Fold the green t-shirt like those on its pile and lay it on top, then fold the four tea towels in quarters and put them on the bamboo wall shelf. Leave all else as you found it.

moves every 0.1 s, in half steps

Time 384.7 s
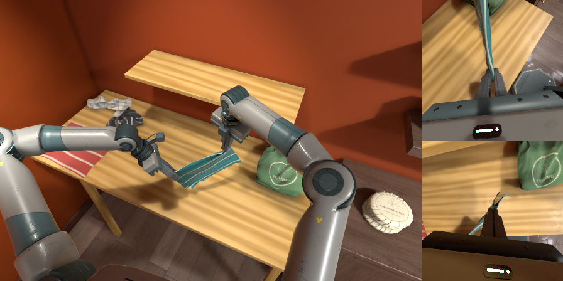C547 R518684412495598517577514438003e567619329 L471708396549587507532489406010e357638370

R484526512503484500500 L492486466496464525500
R484524512503486500500 L500488465497464523500
R486522511503486500500 L507488463495462521500
R484522509501488501500 L514488459495462518500
R484522509501488501500 L520488457495460518500
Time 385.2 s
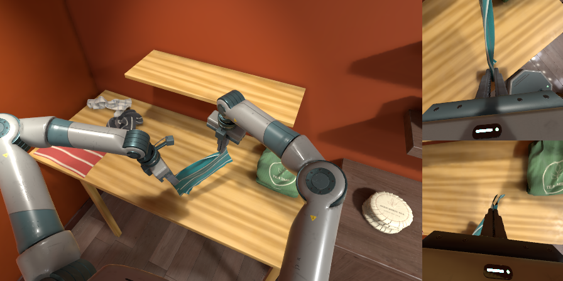C547 R514690416493598518583515446002e565624332 L471705389531594515558494419010e367626373

R484522509501488501500 L524490455495460518500
R484520509504488502500 L528490454495460518500e599428508
R484520509504488502500 L531490451494462517500e605428503
R483518508504488502500 L537488449494462517500e610432500
R483518508501488501500 L540488446494462517500e616438498
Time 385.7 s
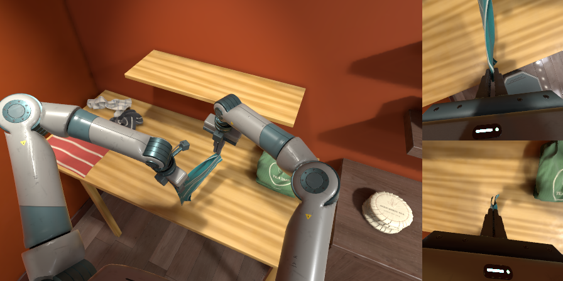C547 R510695418491598519587517454002e564628334 L477703380514597518580500440010e388610374

R483520508501488501500 L543490446494462517500
R484518507501488501500 L538490453494468514500
R489512505 L532492461495474513500
R493504501503496500500 L519494474
R497500500
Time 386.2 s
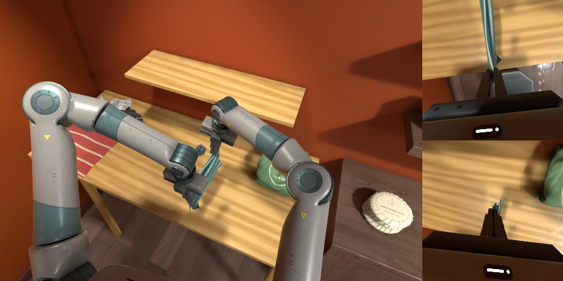C547 R507699420488598518590518460003e562631336 L485702371500599516591507458010e408601373

hold
hold
hold
hold
L499498496500500500500
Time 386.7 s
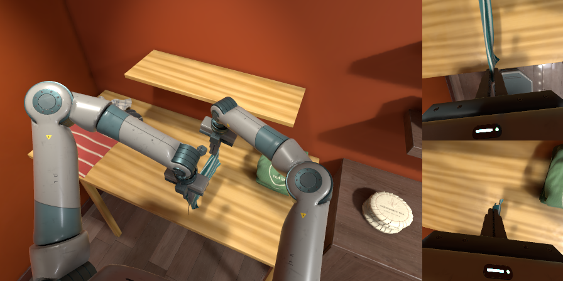C547 R507699420489598518590518461003e562631336 L485702371499599516591507460010e409601372

R503498500
hold
hold
hold
hold
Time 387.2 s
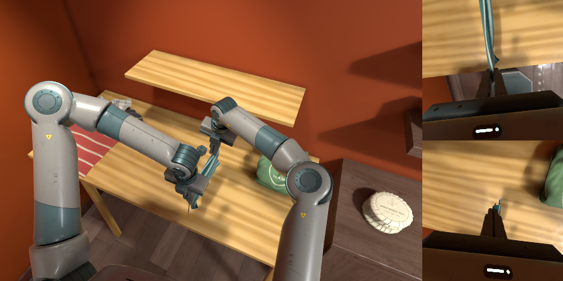C547 R507699420488598518590518461003e562631337 L485702371499599516591507460010e409601372

hold
hold
hold
hold
hold
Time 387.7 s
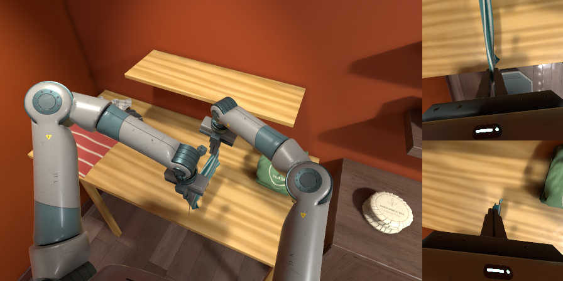C547 R507699420488598518590518461003e562631337 L485702371499599516591507460010e409601372

hold
hold
hold
R506498497 L502498496
R516498493501500499500 L513498490
R532498487 L527498485
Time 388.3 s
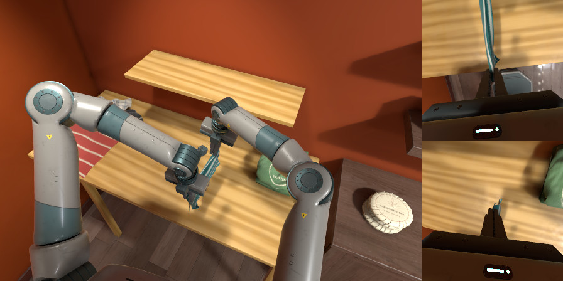C547 R507699420489598518590518461003e562631336 L486702370499599516591507460010e410601372

R552500479500500497500 L547500477
R569504471499500496500 L564502472
R579506467499502496500 L576502467e581494498
R579508464499502496500 L577504465e585496494
R579510464499500496500 L576506464e588498491
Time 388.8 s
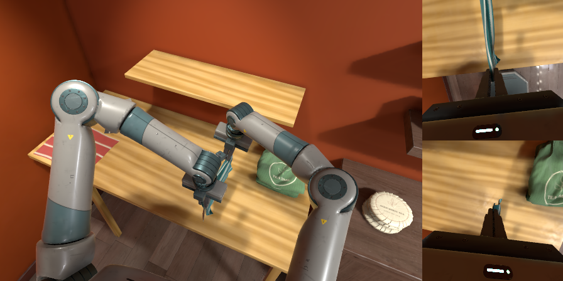C547 R520700414491598517591515461003e573630331 L499702366499599516591508460010e425599372

R577512463500498497500 L575510463e589502490
R576516464 L573516464500502500500
R570522467 L567524467
R547538477499506496500 L545538477496500490500
R517552492496516490500 L517548489492500480500
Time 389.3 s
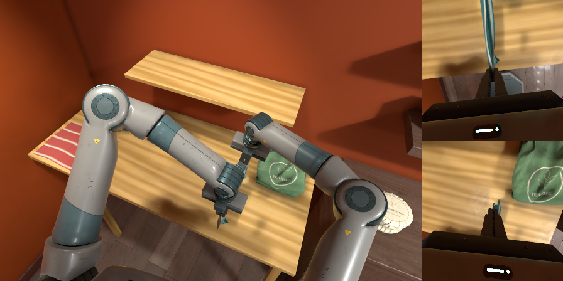C547 R535705407492598517591514461003e586631325 L514707359499599516591507460010e442600370

R484560507492522486500 L486554505487500471500
R461558517491526481500 L464554515485502467500
R454558521492526480500 L453554517484502466500e387558555
R451556521493524481500 L451552516485502467500e384562549
R453556520495522483500 L451552516487500471500e386568545
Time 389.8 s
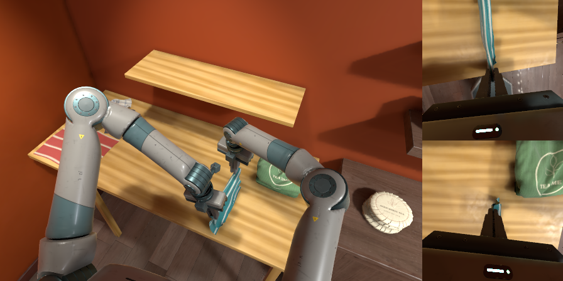C547 R528719411507599510583499444002e572634334 L507720362523597505590481460010e424611380

R451554518496520484500 L451550516489500474500
R450554520498518486500 L449552518489500477500
R448552521499518487500 L449550518491502479500e380598531
R447552523499518487500 L447548520491502479500e372614525
R447552523498518486500 L447548520489500477500e371612512
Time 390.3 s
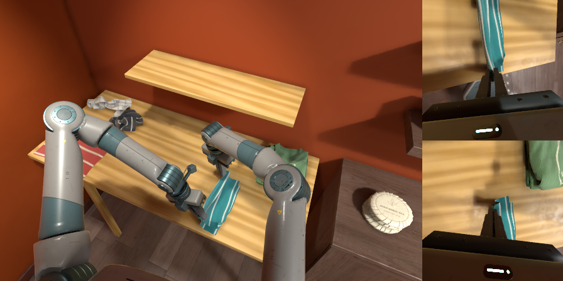C547 R517731416518598505573490433002e553642343 L496731367539592497585463462010e399629387

R447550523499518484500 L448546521491500476500e366620500
R448546521499516484500 L450544520491500476500e374612487
R456538517500514486500e405572519 L457536516492500480500e392592481
R466528513502512490500 L466526510493498484500e421560478
R481516507502508493500 L480516505
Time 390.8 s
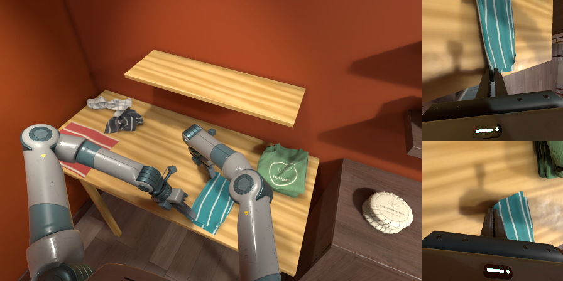C547 R506740420528596501564482425002e532655348 L487739371553584492578448466010e374650385

hold
hold
R500500497
hold
hold
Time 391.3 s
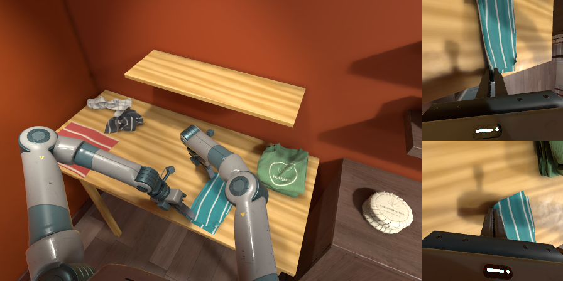C547 R506741420529596501563481425002e529657348 L486740371554584492578447466010e372651384

hold
R494498500 L494494500
R487498501 L489494505e479514492
R482498504 L483492508e469522488
R480498505e469530502 L481494509e469524488
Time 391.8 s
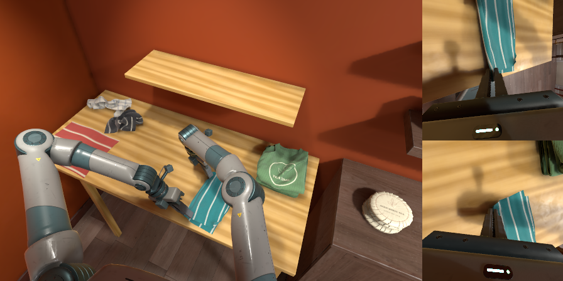C547 R503741421529596501563481425002e527658348 L484739372554584492578447466010e369653383

R486498502 L486494505
hold
L500496497500502500500
hold
hold
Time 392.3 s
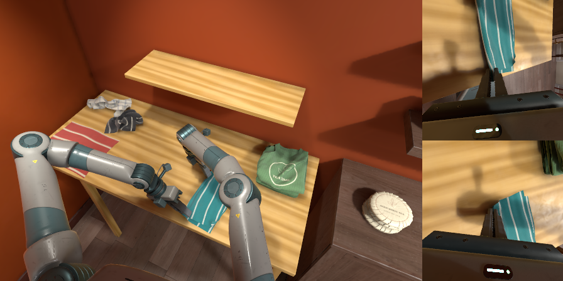C547 R502741422529596501563481425002e525661348 L483738373554584491577447466010e366654381

hold
R500496497499500501519 L499498499500500500518
R497494497e492522500 L497496500
R496492498e492528500 L496494501
R496492498e493526498 L496492501
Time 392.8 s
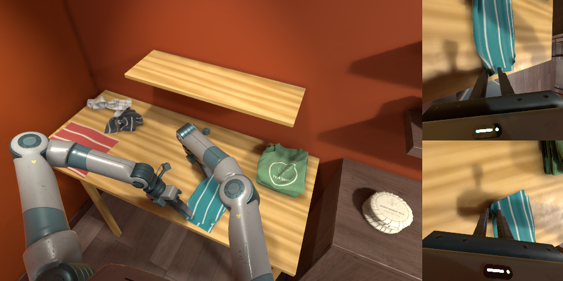C547 R501740422528596500563481425021e525662348 L482738373554584491577447466028e366654381

R499494499e490518498
hold
hold
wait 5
R500498494
hold
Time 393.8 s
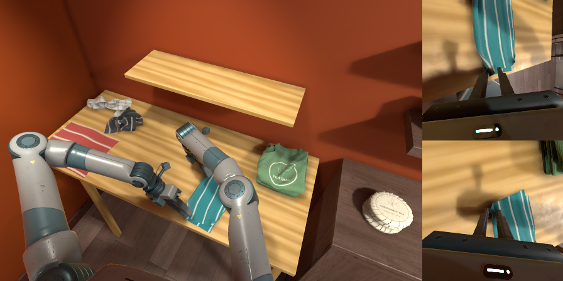C547 R501740422529596500563481425021e524664348 L482738374554584491577447466028e365654381

hold
hold
R496482498501500501500 L490484501501498501500
R490464501504498504500 L479468506501496504500
R486446502503492509500 L473448509505496509500
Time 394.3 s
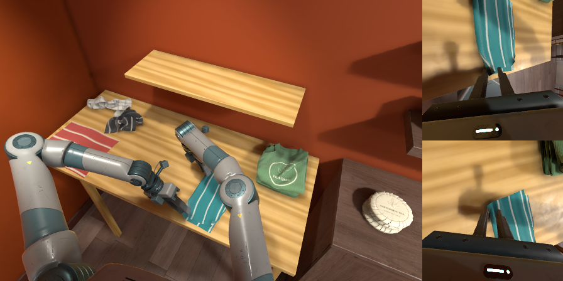C547 R500737423528596501564482425021e525662348 L480736374553584492578447466028e363653379

R487440501503486511500 L474440508507498513500
R494456500501476513500 L487454504508504517500
R501474499500468511500 L497474500509510519500
R511492495497462508500 L510490496509514519500
R519496493496460507500 L519496493509516519500e561464527
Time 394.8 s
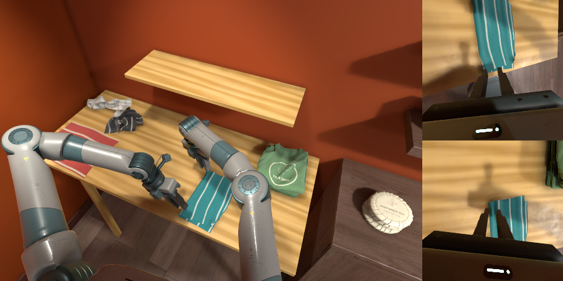C547 R499730423520598505577488438021e532657348 L477728375543590495582459461028e366646380

R526498489496460507500 L524498491509518519500e574460529
R532498487496460507500 L530498485509518516500e578462528
R537500487494460505500 L534500484509518516500
R540500487494460505500 L537498484509518516500
R541502486496460504500 L540500484509518516500
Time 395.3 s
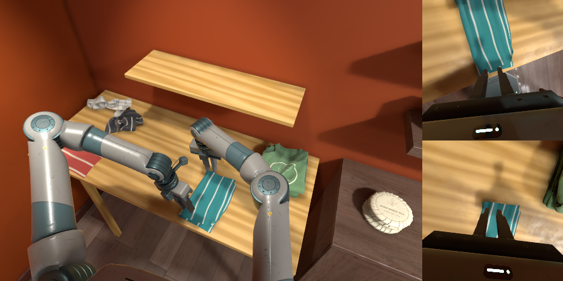C547 R507730421513599507594490467021e545655347 L484728373530595497580473446028e383637386

R543502484496460504500 L543498484509518516500
R546502484496460504500 L546500481509518516500
R549502484494460505500 L549498482509518516500
R551504484494460505500 L550500480509518516500
R553504483494460505500 L553500480509518516500e609474505
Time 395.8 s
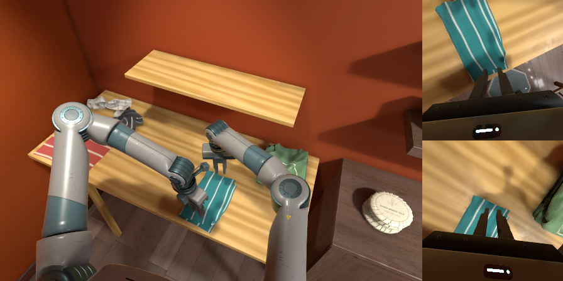C547 R517731419508599506600492497021e558656344 L494728370518598500574487434028e404631389

R554506482494460505500 L554500479509520516500e610476500
R557506482496460504500 L557500479509520516500e609478496
R561506481496460504500 L560500476508518514500e612486493
R561508481497460506500 L560502476508518514500
R553506483497466506500 L552502479507514513500
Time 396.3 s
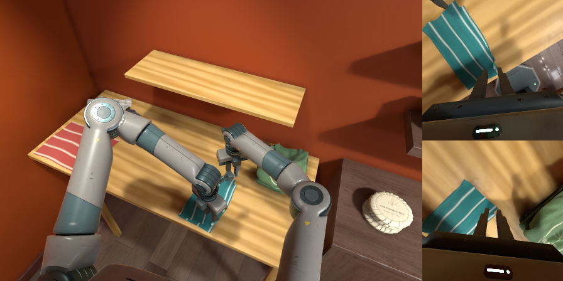C547 R529733415503600505596496527021e571658340 L507728366506600504565499424028e428626388

R541506486496474504500 L542500483507512510500
R524502491 L526500489
hold
R501498499500498500500
R499498499 L499498499500500500500
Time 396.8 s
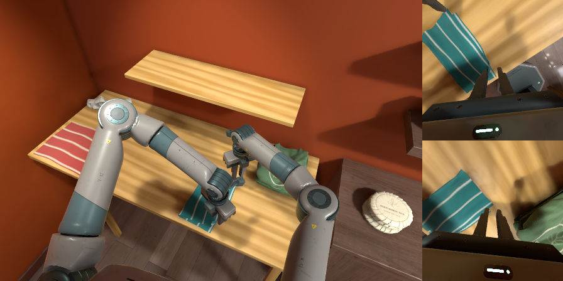C547 R534734414501600503593498536021e576659338 L511729364503600507562503422028e438626387

hold
hold
R496504501 L496506501500498500506
R491510505 L489516505
R486520511497500500500 L480530508499494501500
R483528514 L477540511496492501500
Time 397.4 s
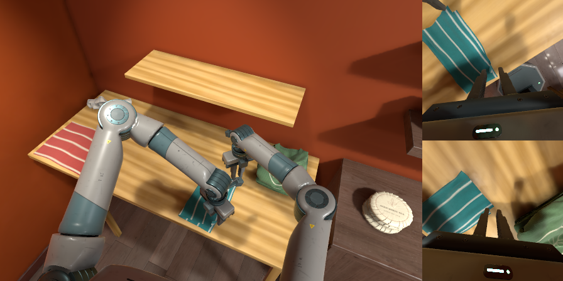C547 R533735415501600503593498536021e574660339 L510731365503600506563503422034e437627388

R487534510 L481548507496492501500
R493536504 L490552504e505534511
R499532499500500500500 L499546499
R500524497 L502536496
R500512497 L500520497
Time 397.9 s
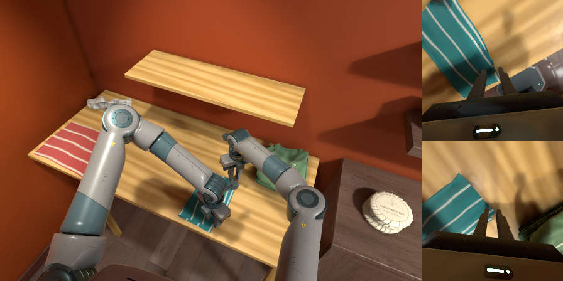C547 R531743417501600502593499536021e570665341 L508741366502600504566502425034e437633390

hold
hold
hold
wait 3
L500500500
hold
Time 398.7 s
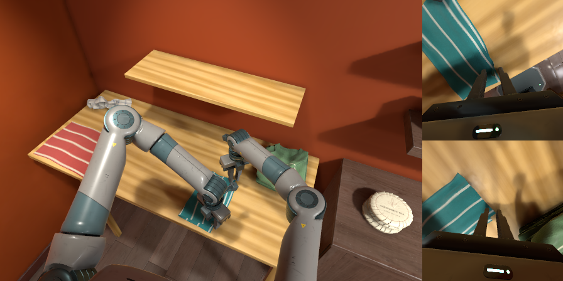C547 R531743417501600502593499536021e570666341 L507743366502600504566502425034e437634390

hold
L499498499
hold
hold
L500498497500500500466
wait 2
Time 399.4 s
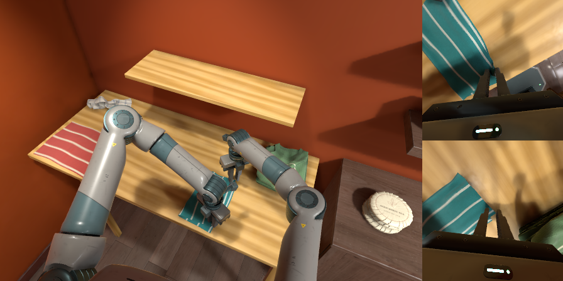C547 R531743417501600502593499536021e570666341 L507743366502600504566502425017e437634390

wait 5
R500500497
R500504497
hold
R500504497
hold
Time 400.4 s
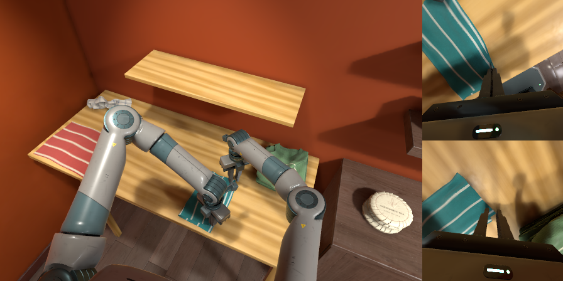C547 R531744417501600502593499536021e570666341 L507743366502600504566502425002e437634390

hold
R499502499
hold
hold
R500502497
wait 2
R497502497500500500479
R496502496
R496502496
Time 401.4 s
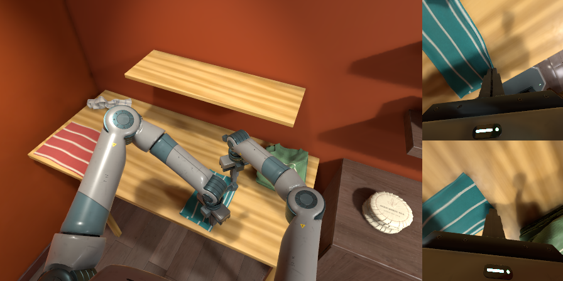C547 R530744417501600501593499536000e570666341 L507743366502600504566502425002e437634390

R496502496
R493502496
hold
hold
R496504496
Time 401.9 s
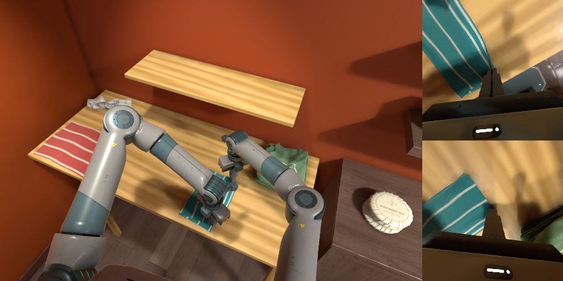C547 R530744416501600501593499536000e570666341 L507743366502600504566502425002e437634390

hold
R497502497
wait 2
R501492499
R503488497
R504488499
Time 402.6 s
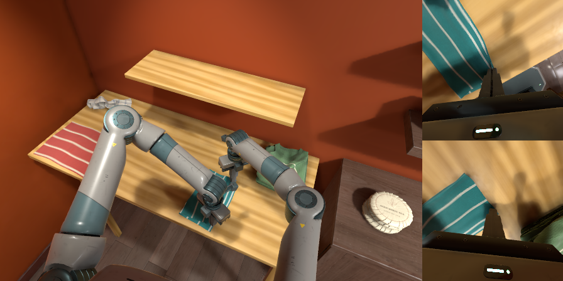C547 R530744416501600501593499536000e570666341 L507743366502600504566502425002e437634390

hold
R500494497
hold
hold
hold
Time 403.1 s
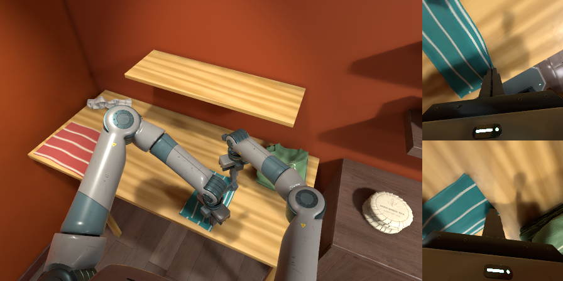C547 R530743416501600501593499536000e570665341 L507743366502600504566502425002e437634390

R501498499498500504525
R503496500498500507500
R503496500495500510500
R503496500495498510500
hold
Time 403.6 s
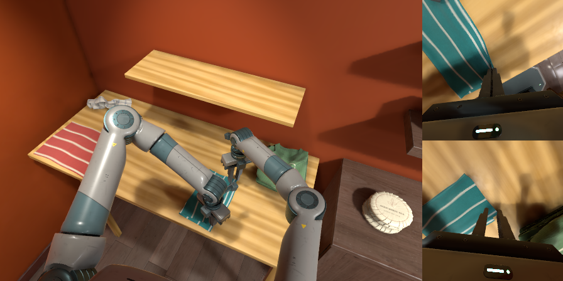C547 R530743417495600499593505536025e570666341 L507743366502600504566502425002e437634390

R500498497498500504500
R500498497
hold
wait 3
R499498499
hold
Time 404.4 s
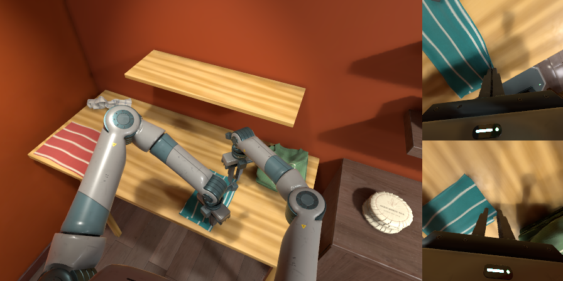C547 R530743417494600498593506536025e570667341 L507743366502600504566502425002e437634390

hold
hold
R504502499
R513508499
R516514499
R513514499
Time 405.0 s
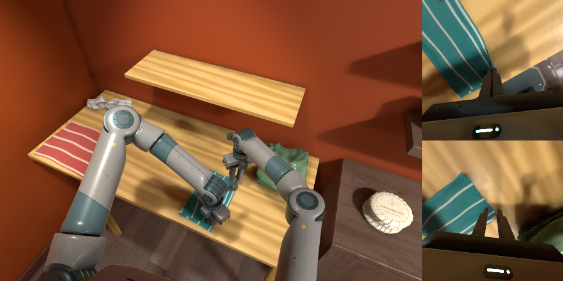C547 R532744417494600498593506536025e571668341 L507743366502600504566502425002e437634390

R504512499
R503510497
R501508499
R501506499
hold
R501504499
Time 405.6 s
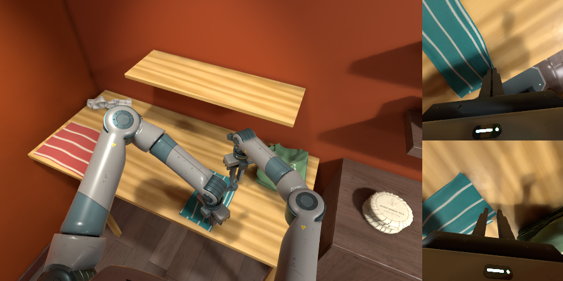C547 R532745417494600498593506536025e571668341 L507743366502600504566502425002e437635390

hold
hold
R500504497500500500490
R496504496500500500490
R493502496500500500492
R492502494500500500492
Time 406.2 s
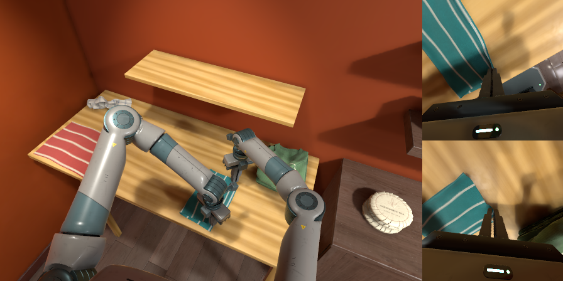C547 R531745417494600498593506536005e570668341 L507743366502600504566502425002e437634390

R492504494
R493502496500500500495
hold
R497504497
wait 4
R497494497 L499492499503500503500
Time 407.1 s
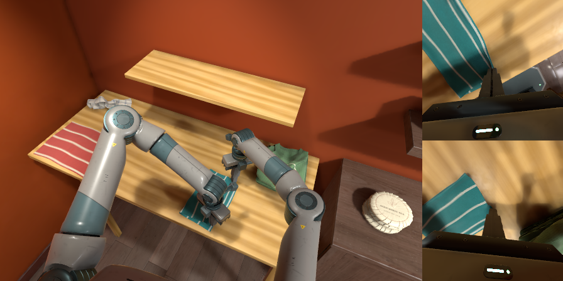C547 R531745417494600498593506536000e570668341 L507743366502600504566502425002e437634390

R497482497 L497486497505502509500
R497468497 L494476497511504517500
R500456497501500499500 L490470495515508524500
R502460493 L486468494519512529500
R503468492 L482470492523514530500
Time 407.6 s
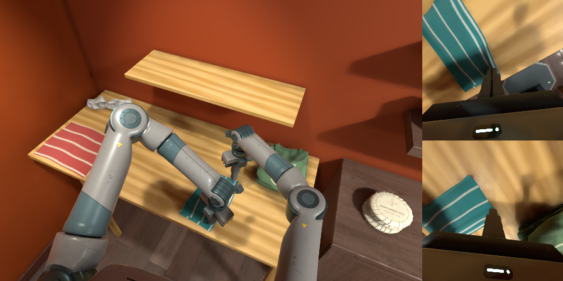C547 R530739416495600498593506536000e570665341 L506738366490599512561516423002e446629386

R503476489 L480474494526516530500
R503480489 L480478491527518529500
R503484489 L483486488527520529500
R502488490 L485494487526520530500e596486448
R502490490 L488502487526518530500
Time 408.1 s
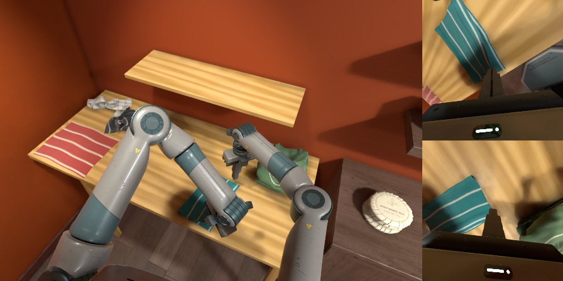C547 R531735415495600498593505536000e573662340 L502735364472590533544543421002e464622377

R503490489 L490508487527518529500
R503492486 L493516487527518529500e597536455
R505494485 L496522487526516528500e589558466
R503496486 L502524490523514522500e570568481
R503498489 L503522492517510515500e550564492
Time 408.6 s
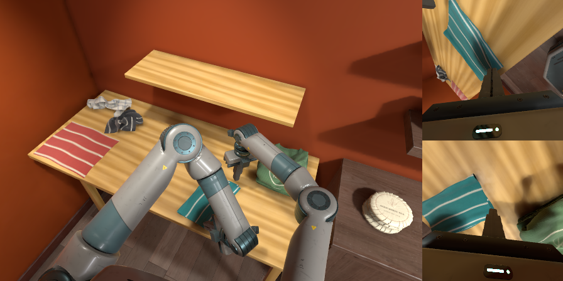C547 R532734412495600498593506536000e576661338 L501738362460574553524565427002e484629367

L503514494510506507500e528540495
Le513520499
hold
hold
hold
hold
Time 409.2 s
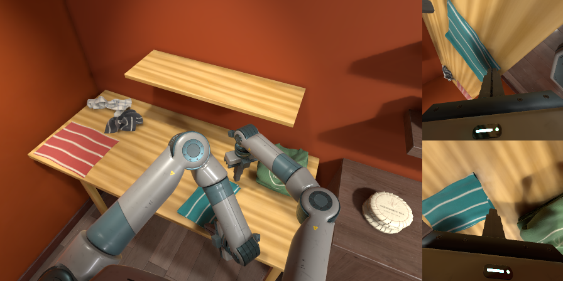C547 R532734412495600498593506536000e576661338 L502740361459571557519568430002e487634367

hold
L497500500
hold
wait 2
L499498499500500500514e496510507
L499494499e491516514
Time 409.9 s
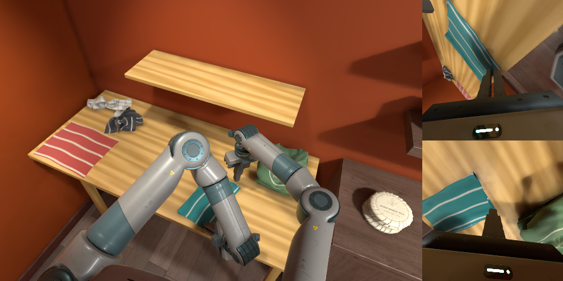C547 R532734412495600498593506536000e576661338 L501740362459571557520568430016e487634367

Le488522519
L497492500e487524521
hold
hold
hold
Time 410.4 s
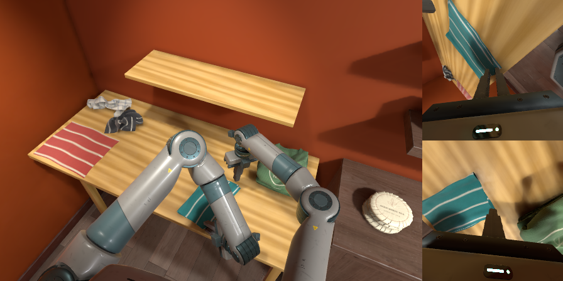C547 R532734412495600498593506536000e576661338 L501740362459571557519568430016e485637370

hold
R497498497501498501535 L502492493
R497498497501496501500 L506484486
R499498496501494504500 L513472476
R499496496501494504500 L519466471
